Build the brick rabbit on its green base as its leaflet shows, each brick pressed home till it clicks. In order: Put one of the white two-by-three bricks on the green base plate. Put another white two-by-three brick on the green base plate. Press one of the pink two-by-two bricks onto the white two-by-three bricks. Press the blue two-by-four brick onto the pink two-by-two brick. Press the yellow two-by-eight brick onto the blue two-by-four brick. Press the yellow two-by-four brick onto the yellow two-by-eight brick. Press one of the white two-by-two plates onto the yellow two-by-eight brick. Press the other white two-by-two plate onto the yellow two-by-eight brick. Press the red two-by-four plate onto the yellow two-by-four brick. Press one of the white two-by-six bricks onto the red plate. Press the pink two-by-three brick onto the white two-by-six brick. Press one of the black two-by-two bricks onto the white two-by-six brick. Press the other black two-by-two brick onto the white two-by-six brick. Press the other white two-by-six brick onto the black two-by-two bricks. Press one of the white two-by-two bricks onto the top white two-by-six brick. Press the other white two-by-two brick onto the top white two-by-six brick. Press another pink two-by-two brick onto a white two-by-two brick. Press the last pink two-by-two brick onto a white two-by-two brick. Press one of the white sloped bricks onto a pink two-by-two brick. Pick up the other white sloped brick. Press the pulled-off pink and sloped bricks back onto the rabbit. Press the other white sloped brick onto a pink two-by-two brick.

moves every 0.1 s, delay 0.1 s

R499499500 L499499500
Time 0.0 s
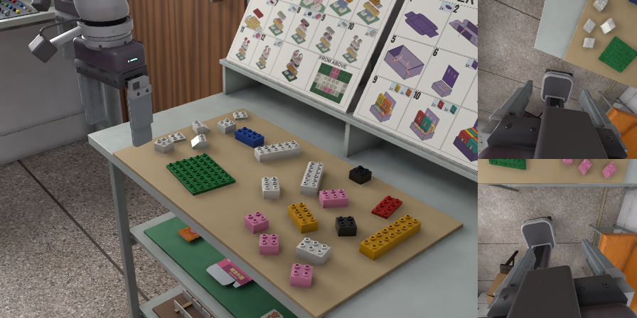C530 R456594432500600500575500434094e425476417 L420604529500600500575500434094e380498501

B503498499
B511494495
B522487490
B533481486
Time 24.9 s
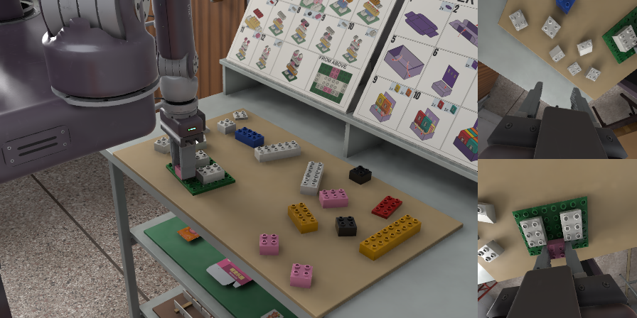C530 R469653500499600500550500414031e468527484 L461631557500600500461500408057e443510535

R500507498
R500507498
R500506498
R500504498500499500500
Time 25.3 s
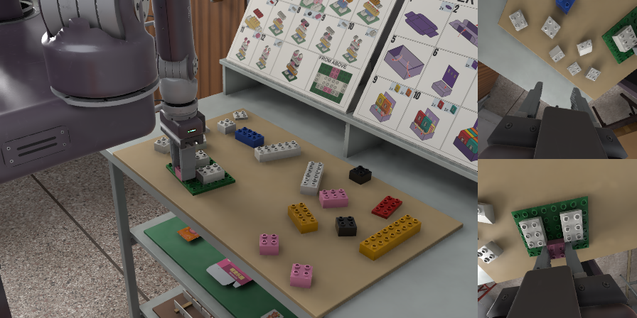C530 R469654500500600500550500414031e468528484 L461631557500600500461500408057e443510535

R500502499
R500501499
hold
hold
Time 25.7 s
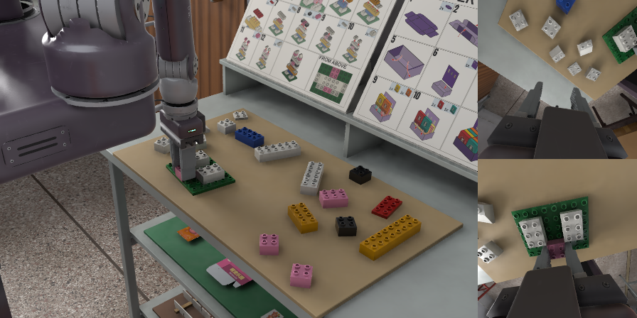C530 R469654500500600500551500414031e468528484 L461632557500600500461500408057e443510535

R500501499500500500518 L500499499500500500491
hold
hold
hold
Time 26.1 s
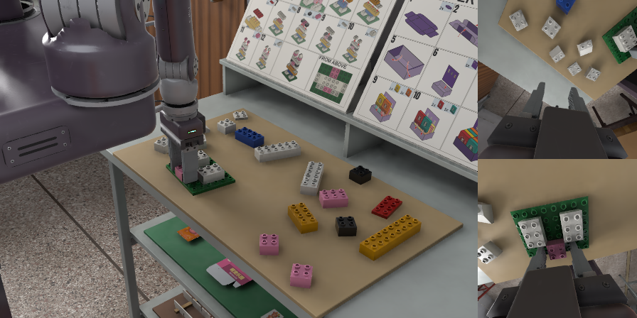C530 R470654500500600500551500414049e468528484 L461632557500600500461500408048e443510535

R500494499
R500486498
R504475496498500500500 L505500496500501500500
R510465491493499501500 L514503492500504500500
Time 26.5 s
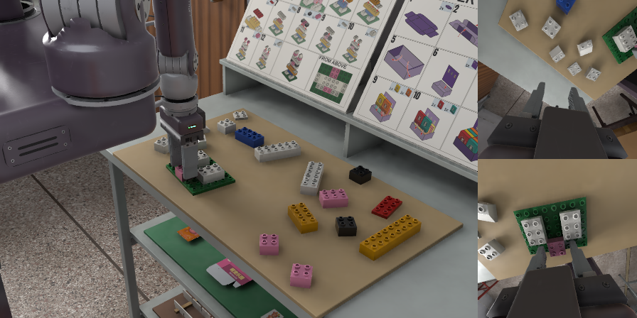C530 R470650500500600500551500414049e468526483 L461631557500600500461500408048e443510535

R520465485492498502500 L526506488500508500500
R533472478495498502500 L536508485500511500500
R542484473497498503500 L542509482500513500500
R545495471497498503500 L545510481500514499500
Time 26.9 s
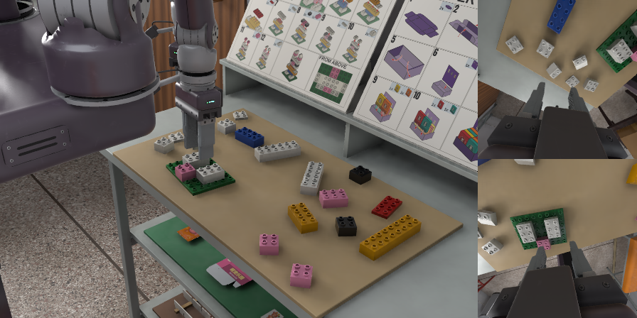C530 R480637494497600492553495415049e475514479 L473635552499600500450500413048e449514532

R546501470498498503500 L547511480500514499500
R546503470499497502500 L547512480500514499500
R546503471500497501500 L543513481500514499500
R547503472501498501500 L537515484500512499500
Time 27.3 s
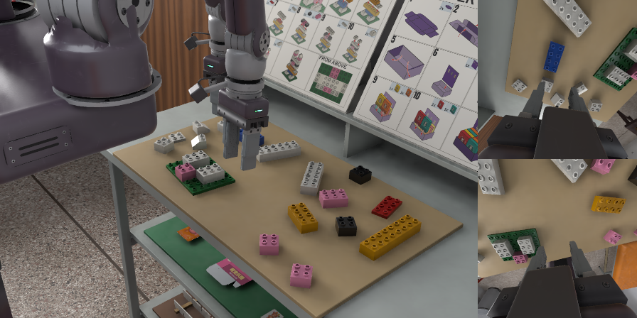C530 R500638482493599490556496417049e492513471 L493640545499600500433499426048e460523525

R547503472503498500500 L528516488500508499500
R548504472504498498500 L517516492500504499500
R548504473504498496500 L508512496
R548503473504498495500
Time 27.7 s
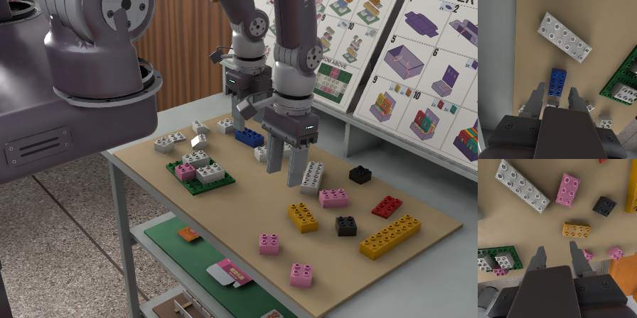C530 R521639471493600495558500419049e508515460 L503647540499600500426499433048e466533520

R548503473504497495500
R548503473503497495500
R548504472501498496500
R548504472500498498500 L499500500
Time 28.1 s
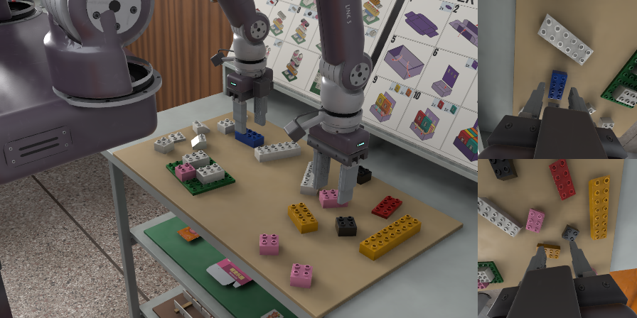C530 R541641460499600500561501421049e519518448 L504647540500600500426500433048e467535520

R545506474500498499500
R540509476500498499500
R529512482
R518513489
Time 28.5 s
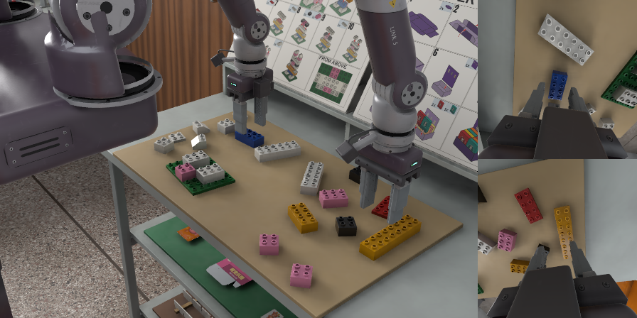C530 R560644450499600501563501423049e527524438 L504648540500600500426500433048e467535520

R509511495
hold
hold
hold
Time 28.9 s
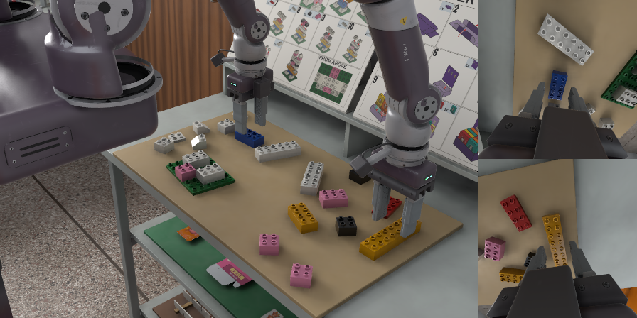C530 R563648448500600501563501423049e530530436 L504648540500600500426500433048e467535520

hold
hold
hold
R498499501 L498499501
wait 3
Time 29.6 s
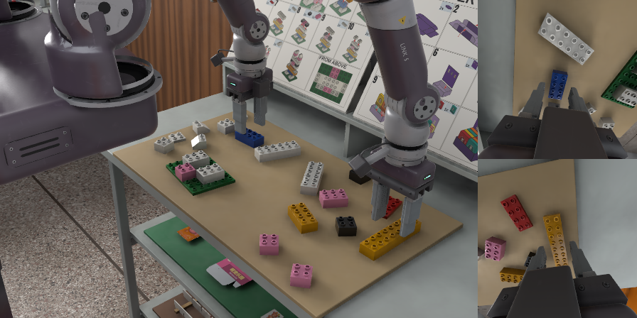C530 R563648448500600501563501423049e530530436 L504648541500600500426500433048e466535521

L498504500
L498509501
L498512501
L499513500
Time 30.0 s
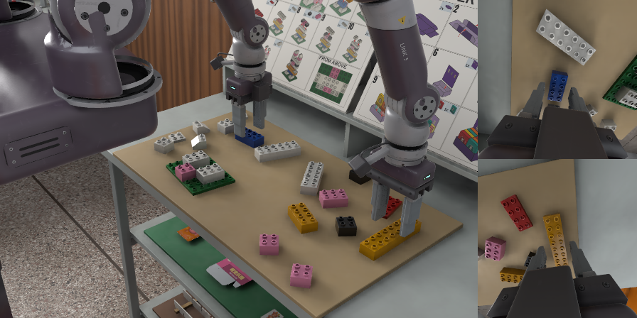C530 R563648448500600501563501423049e530530436 L503650541500600500426500433048e466537521

L499511500
L499507500
hold
hold
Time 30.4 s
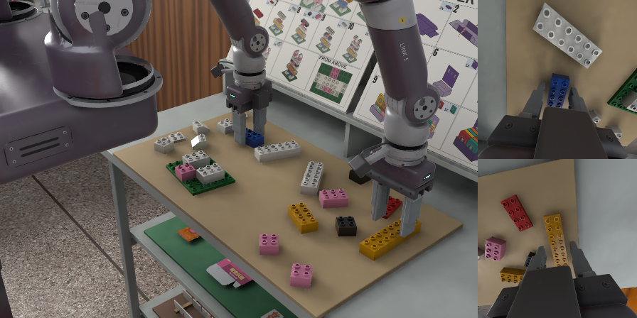C530 R563648448500600501563501423049e530530436 L503655541500600500426500433048e467541521

hold
L499499500501500500460
L499499500501500500460
L499499500500500500460
L499499500500500500490
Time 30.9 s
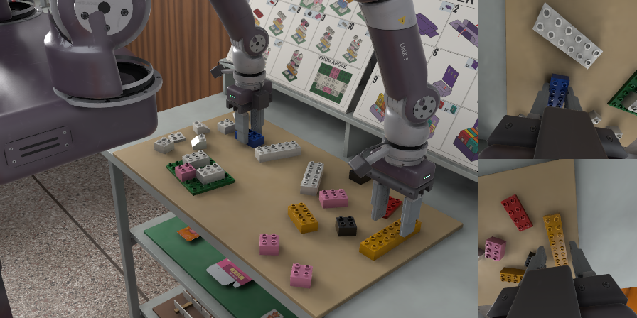C530 R563648448500600501563501423049e530530436 L503655541500600501426500433031e467541521

L497496497500500499490
L494490493500500499490
L487485485
L480484475
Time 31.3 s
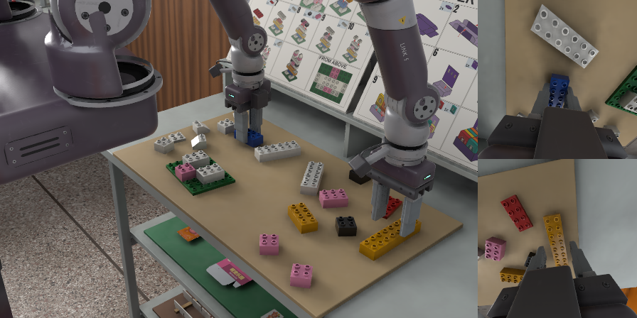C530 R563648448500600501563501423049e530530436 L503653539501600501426501433030e467538520

L474485467499502501500
L470486462499505501500
L468488459499508501500
L468489458499510500500
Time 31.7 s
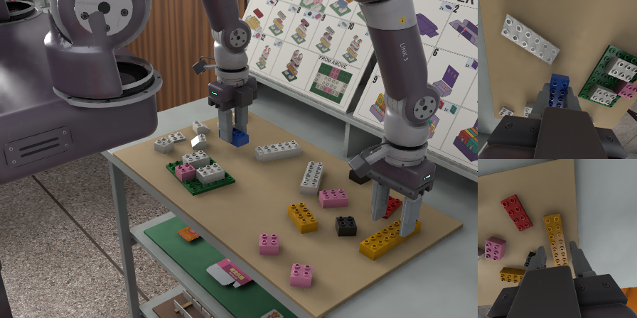C530 R563648448500600501563501423049e530530436 L493647526501600501424501435030e465526514

L469491461499510500500
L472495465499509500500
L478501472500507501500
L485507482
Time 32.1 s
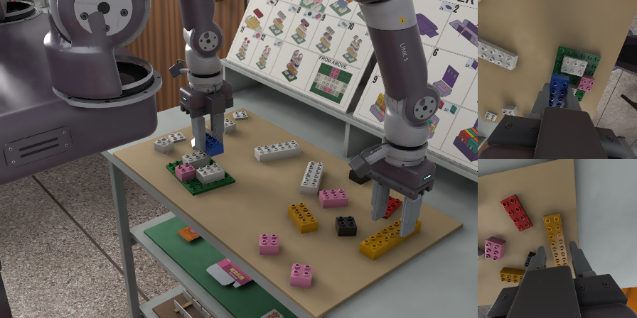C530 R563648448500600501563501423049e530530436 L481644510501600500416501446030e464519505

L492508490
L496505496
hold
hold
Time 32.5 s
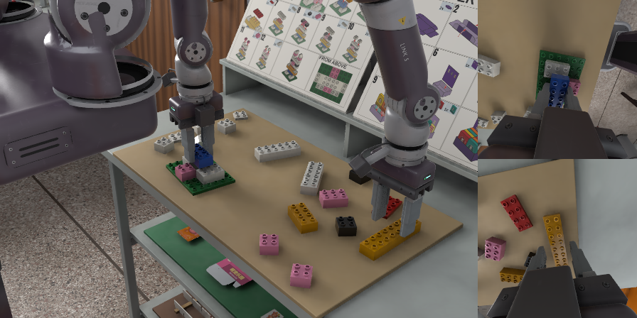C530 R563648448500600501563501423049e530530436 L477646504500600500414500449030e465520501

hold
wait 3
L499502500
L499504499
L500503500
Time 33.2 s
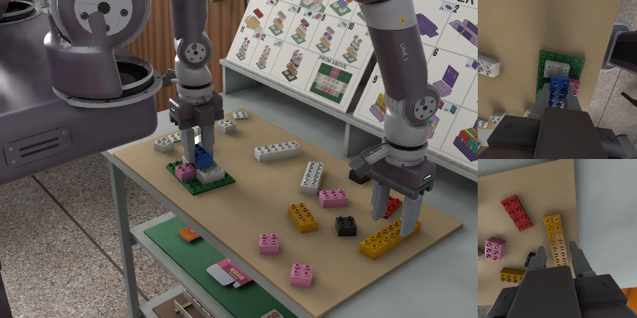C530 R563648448500600501563501423049e530530436 L477647504500600500414500449030e465521501

hold
L498499501
L497500500
L498500499
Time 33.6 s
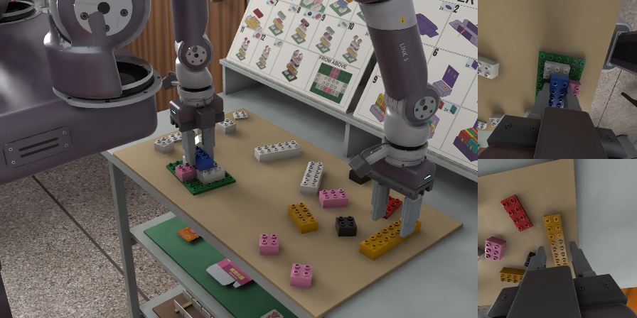C530 R563648448500600501563501423049e530530436 L478648504500600500414500449030e465522501

R499499500 L499500498
R499503500 L499503499
R499508499 L498506500
R500512500 L498507500
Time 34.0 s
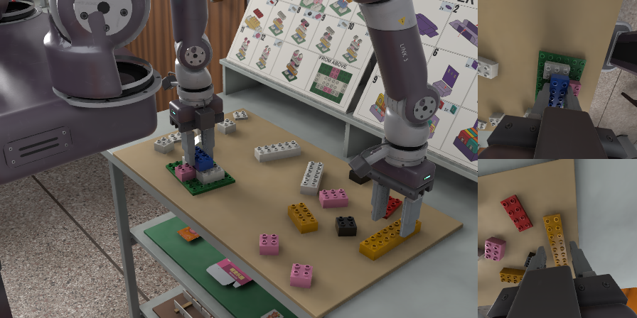C530 R563649448500600501563501423049e530531436 L477648504500600500414500449030e465522501

R500513500 L498506500
R499510501 L498503501
R498506501 L498501501
hold
